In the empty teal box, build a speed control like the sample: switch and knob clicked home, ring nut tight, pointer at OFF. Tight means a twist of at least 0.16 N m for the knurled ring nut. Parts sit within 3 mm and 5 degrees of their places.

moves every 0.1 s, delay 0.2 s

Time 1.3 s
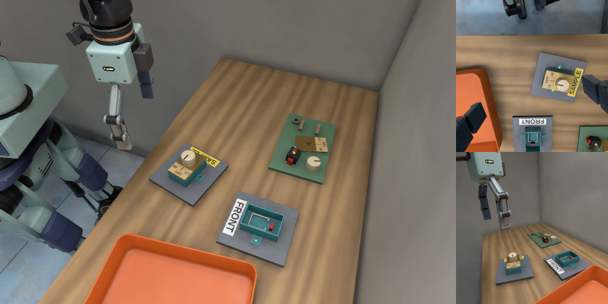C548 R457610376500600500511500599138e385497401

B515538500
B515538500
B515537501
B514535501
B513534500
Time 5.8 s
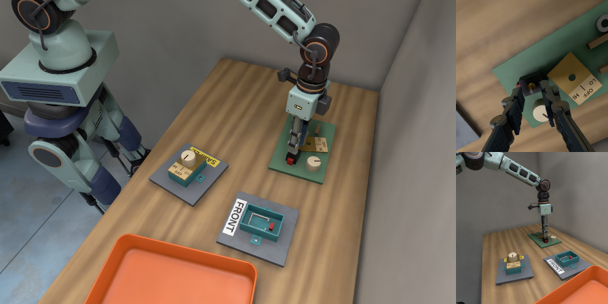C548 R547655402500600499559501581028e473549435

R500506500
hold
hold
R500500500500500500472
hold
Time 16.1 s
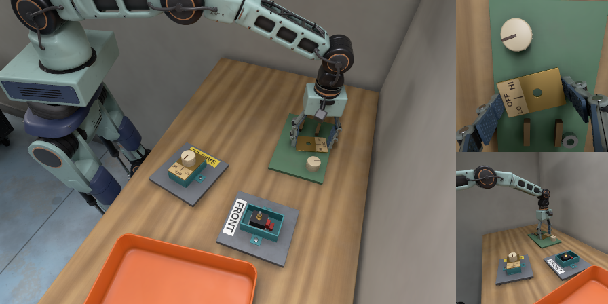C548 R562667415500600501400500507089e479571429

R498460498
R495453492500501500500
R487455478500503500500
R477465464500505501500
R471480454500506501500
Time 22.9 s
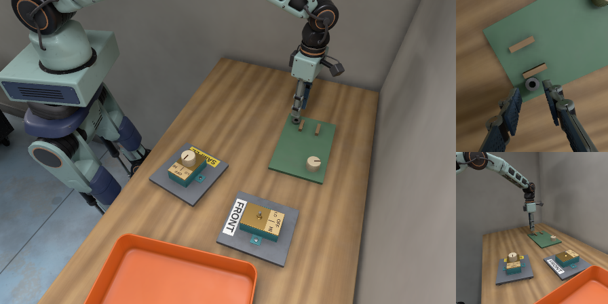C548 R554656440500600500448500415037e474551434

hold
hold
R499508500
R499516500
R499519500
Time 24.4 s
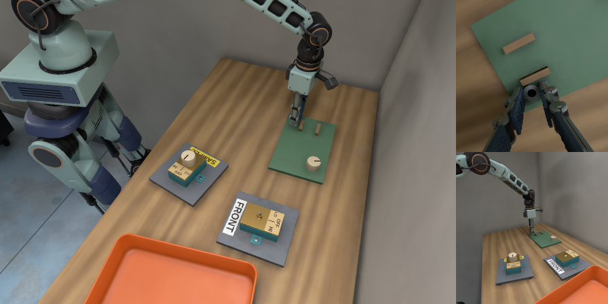C548 R554666440500600500448500415024e476555434

hold
hold
R500488500
R500475499
R499460496
R496454490
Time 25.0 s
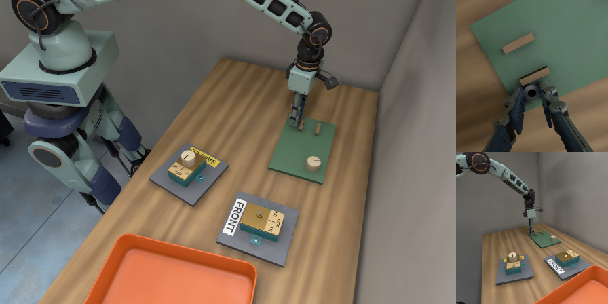C548 R554664440500600500448500415023e475554434

R490459474
R483471457e483476480
R479485444501499501500e483481475
R478496441e484488472
R477501439e484493470
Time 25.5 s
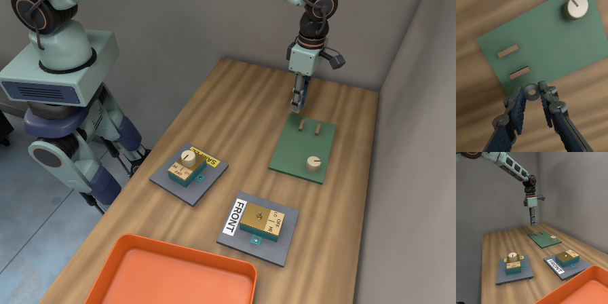C548 R550644429501600500448500415023e468541428

R476500439499500500500
R476500440
R477499440
R477500440
R477500440499499501500
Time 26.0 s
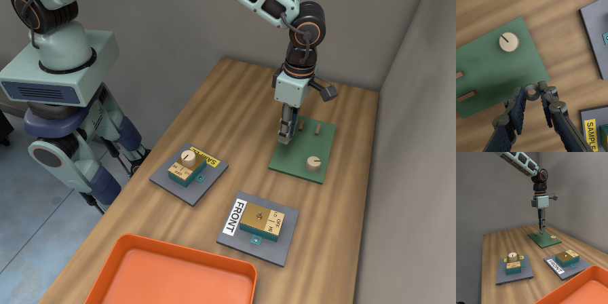C548 R537643397501600500449500414023e458536413

R477500440e484508469
R478501442e481512465
R479504446e482516466
R483507455e484519470
R489512470e489517478
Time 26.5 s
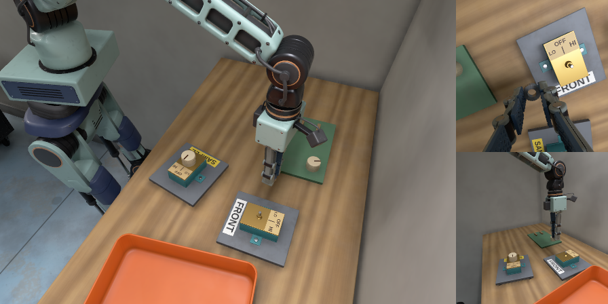C548 R525643365500600499450499414023e450539396

R493516483e494514486
R498511494e498507494
Re500502499
hold
R500500500
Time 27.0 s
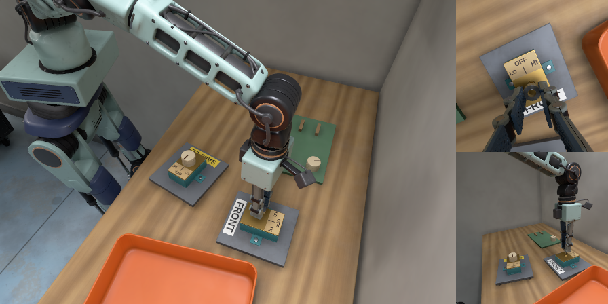C548 R519649350500600500449500414023e445548386

R500501500
R500506500
R500510500
R500511500
R500510500
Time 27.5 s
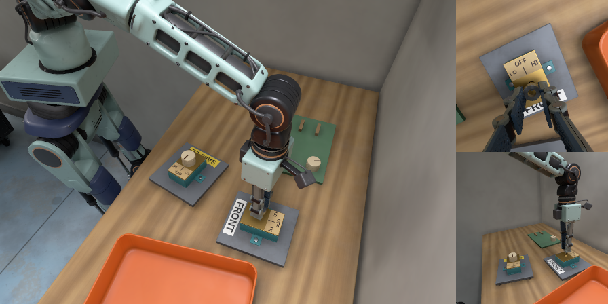C548 R519649350500600499449499414023e445548386

R500509501
R500508500500504499500
R500505500500524499500
R500502500501546500500
R500502500501557500500
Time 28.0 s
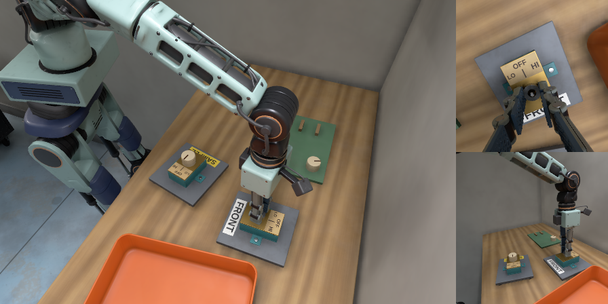C548 R519655350500600499448500415023e446550385

R500502500500558499500
R500502500500558499500
R500502500501559499500
R500502500501560500500
R499502501500559500500
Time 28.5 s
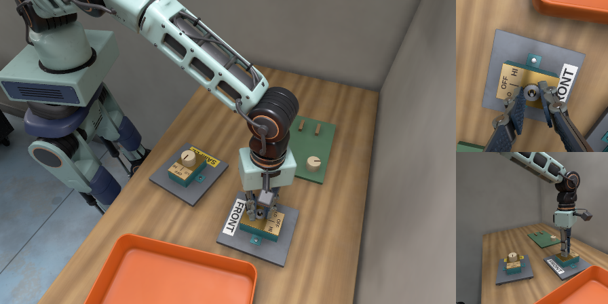C548 R519655350500600500400500495023e449548390

R499502501500560500500
R499502501500559500500
R499502501500559500500
R499502501501559499500
R499502501501559499500
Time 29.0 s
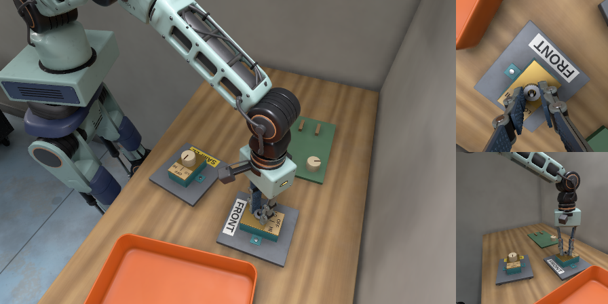C548 R520655350500600499450501586023e454547395

R500502501501559500500
R500502501501558500500
R500502501501559500500
R500502501501559500500
R500501501501559499500
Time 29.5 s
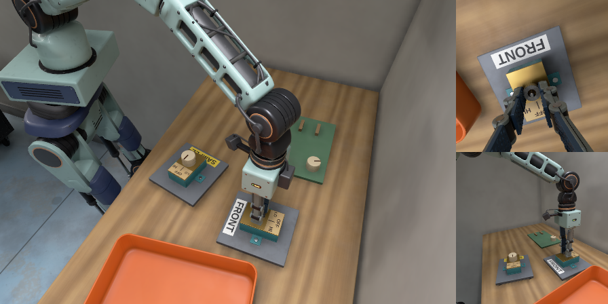C548 R520655350501600499553500585023e458547401

R500501501501559499500
R500501501501559499500
R500501501500558499500
R500501501500559499500
R500501501500559499500
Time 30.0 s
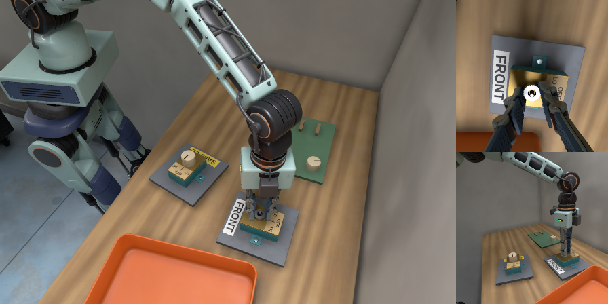C548 R519655350500600500600500492023e463548407

R500501501500559499500
R500501501500559499500
R500501501500559499500
R500501501500558500500
R500501501500558500500
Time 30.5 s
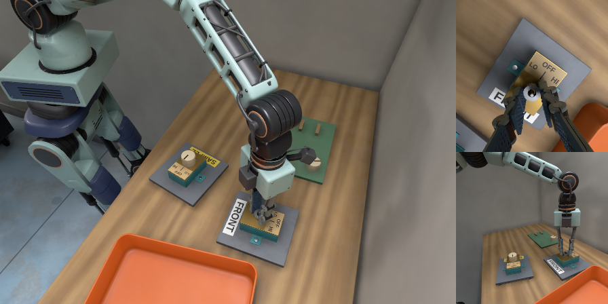C548 R519655350500600500538500408023e467551412

R500501501500559499500
R500501501501555499500
R500501501501534500500
R500501501500512500500
hold
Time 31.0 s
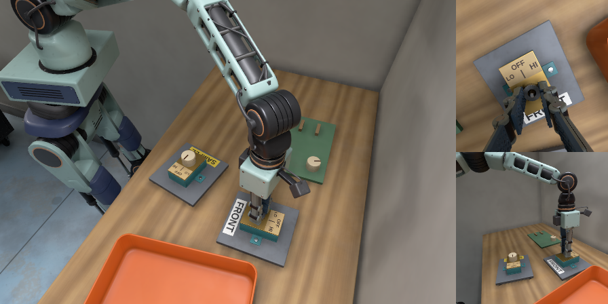C548 R519655350501600499437500422023e470554417

hold
R500500500501499500511
R500500501501495500500
R500500500500476500500
R500499499499454500500
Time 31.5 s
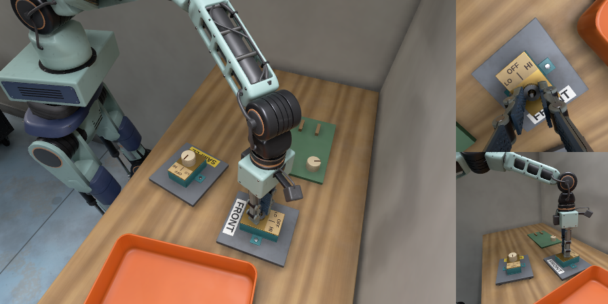C548 R519655350501600500429500429024e471554417

R500499499500443501500
R500499500500441501500
R500499500500442500500
R500500500500441500500e495495494
R500500499500442500500
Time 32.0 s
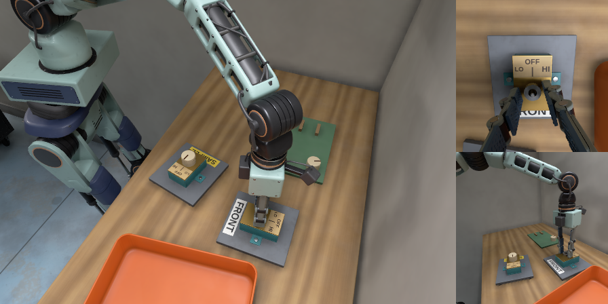C548 R519655350500600500500500400034e468552414

R501500500499441500500
R500499500499442500500
R499500500500442501500
R500500499500442501500
R500500499500441500500
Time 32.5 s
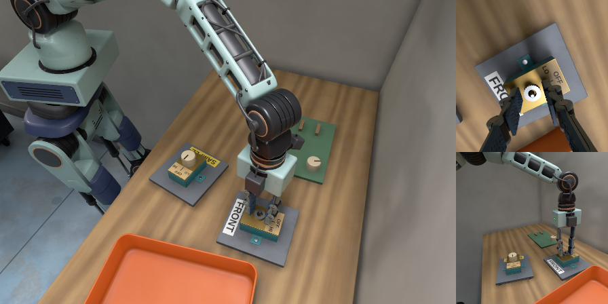C548 R519655350501600499589499454034e465549410

R500499500500441500500
R500500501500441501500
R500500500500442501500
R500500500500441500500
R500500500500442500500
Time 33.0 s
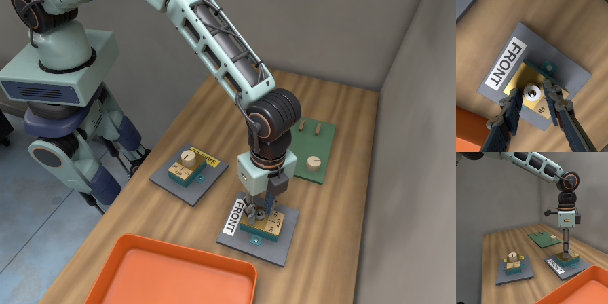C548 R519655350500600500582500557034e460547404

R500500500499442500500
R500500500499442500500
R500500500500441501500
R500500500500442501500
R500500500500442500500
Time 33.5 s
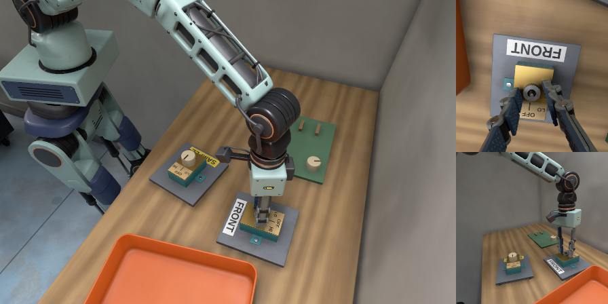C548 R519655350501600500487501599034e456546398

R499500500500443500500
R500500500499442500500
R500501500499441501500
R500500500500442501500
R500500500500442500500
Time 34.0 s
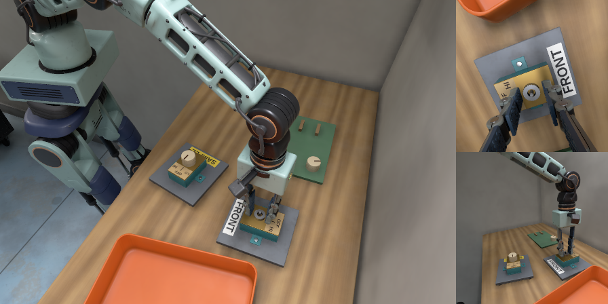C548 R519655350501600500406501534034e451547392

R500500500500442500500
R500500500500442500500
R500500500500446500500
R500500500500466500500
R500500500
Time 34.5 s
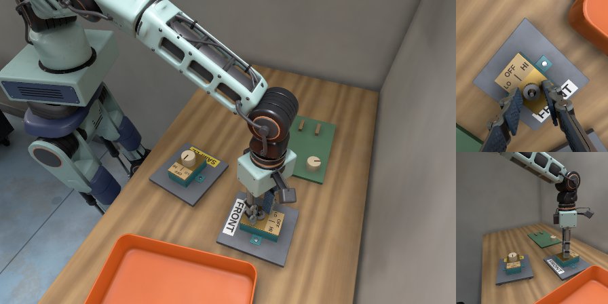C548 R520655350500600500426500432034e447549386

hold
hold
R500501500500500500500
R500502500500500500478
hold
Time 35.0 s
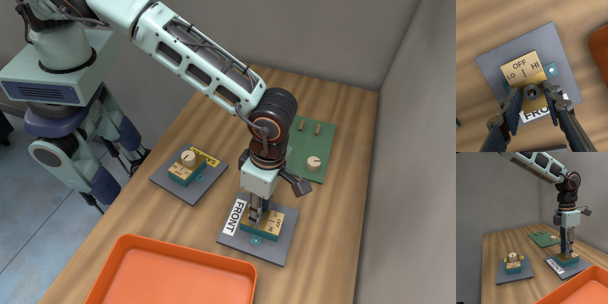C548 R519655350501600500450500414034e446550385

hold
hold
hold
hold
R500500500500504500500
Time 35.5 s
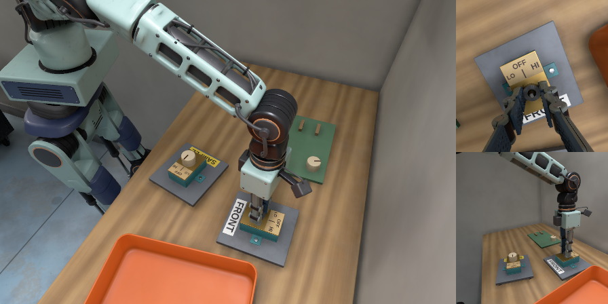C548 R519655350501600500450500414024e446551385

R500500500500524500500
R500500500500546500500
R500500500500556500500
R500500500500558500500
R500500500500558500500
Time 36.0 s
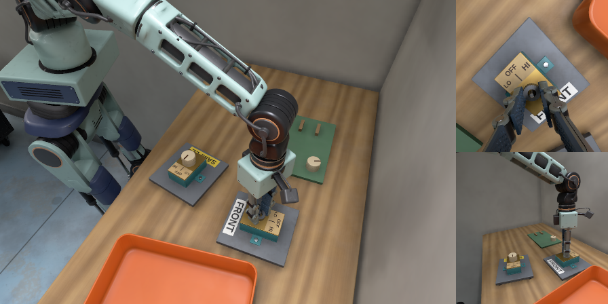C548 R519655350500600500417500445024e447550386

R500500500500558499500
R500500500500559499500
R500500500500558499500
R499500500500558499500
R499500500500559499500
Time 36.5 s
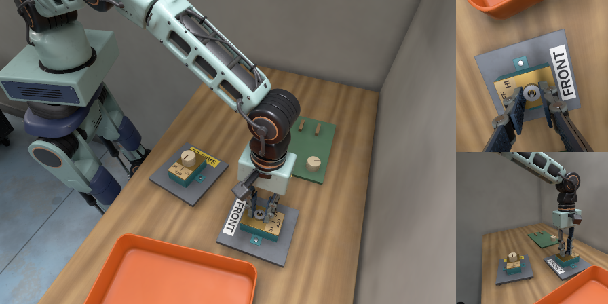C548 R520655350500600500412500548024e452548392

R499500500500558499500
R499500500500558500500
R499500500500559500500
R499500500500559500500
R499500501500558500500
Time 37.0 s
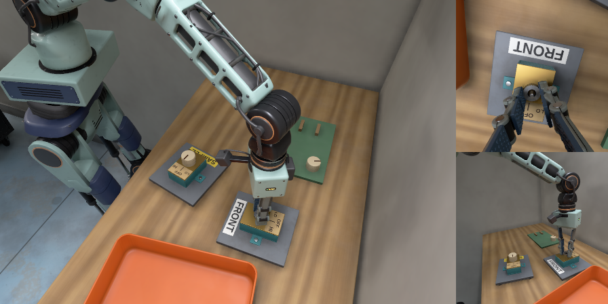C548 R520655350500600500502500600024e456547398

R499500501500559500500
R499500501501559499500
R499500501501558499500
R499500501501558500500
R500500501501559500500
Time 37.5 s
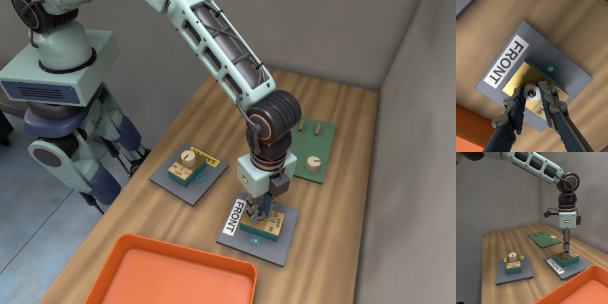C548 R520656350501600500590500544024e461547404

R500500501500559499500
R500500501500559499500
R500500501500558499500
R500500501500558499500
R500500501500559499500
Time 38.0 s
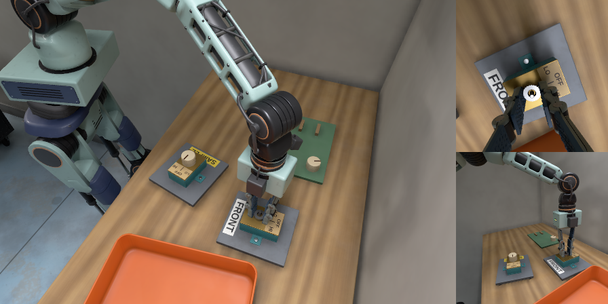C548 R519656350500600500581500441024e465550409

R500500501500559499500
R500500501500559500500
R500500501500558500500
R500500501500558500500
R500500501500555500500
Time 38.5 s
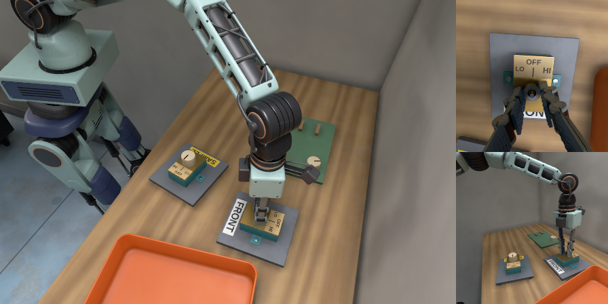C548 R519656350500600500485500401024e469553414

R500499501500534500500
hold
hold
hold
R500499500500500499510
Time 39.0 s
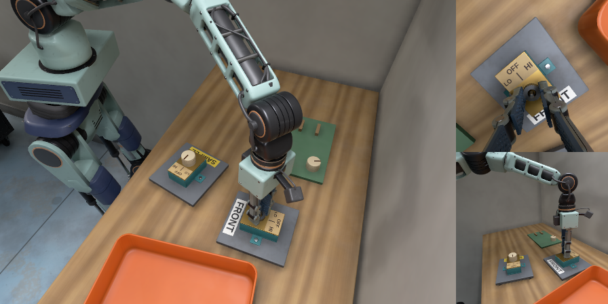C548 R519656350500600500429500429024e471555417

hold
R500500500
hold
R500500500500487501500
R500500500500464501500
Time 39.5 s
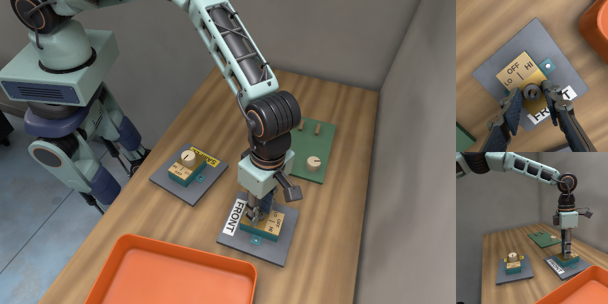C548 R519656350501600500429500429034e471555417

R500500499500447500500
R499500499500442500500
R499500500500441501500
R500499500499442501500
R500500500500442500500
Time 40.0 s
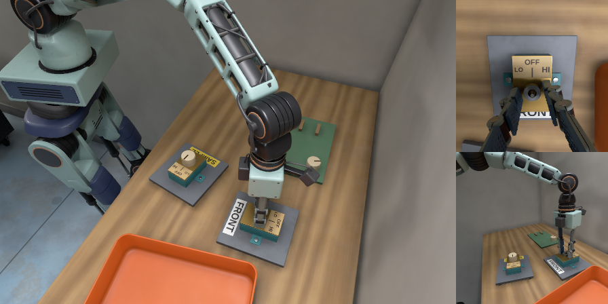C548 R519656350500600500500500400034e469552414

R500500500500442500500
R500499500500442500500
R500500500500442500500
R500500499500441501500
R500500500499441501500
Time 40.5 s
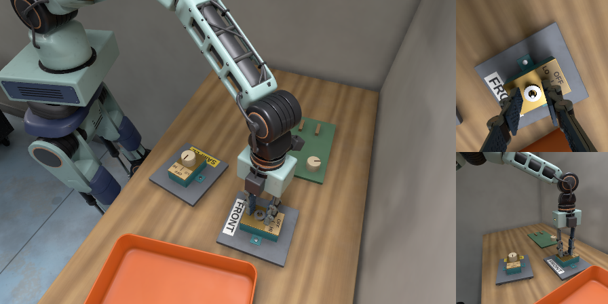C548 R519656350500600500588500453034e465549409

R500500501500442500500e494497493
R500500500500441500500
R500500499500442500500
R500500500500443501500
R500499500500442501500
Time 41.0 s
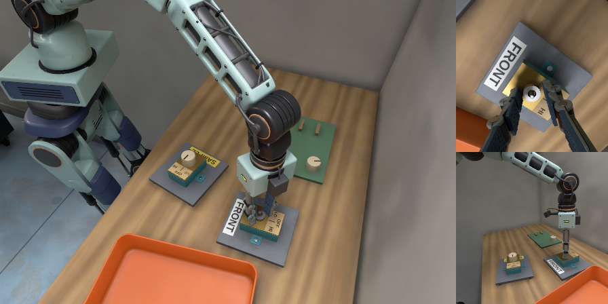C548 R520656350501600500582500558034e461547404

R500500500499442500500
R500500500500443500500
R500500500500441501500
R500500500500442501500
R499500500500441500500
